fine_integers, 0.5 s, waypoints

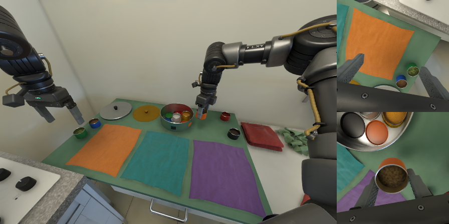R 545 -313 967, 0 0 -100, 53 -85 0, 56. L 531 271 1061, 0 0 -100, 33 94 0, 110. Base. Head -14 37. Camera 134 -21 1334, 77 -20 -61, -25 -97 0
54527,-31290,96721,-30179,-8726,76,5563,53066,27128,106061,-5334,-30927,58,11000,0,0,0,-2483,6501

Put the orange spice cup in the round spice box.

59238,-25840,96302,-30170,-8739,19,5329,53062,27131,106058,-5334,-30927,71,11000,-4,0,3,-2476,6498
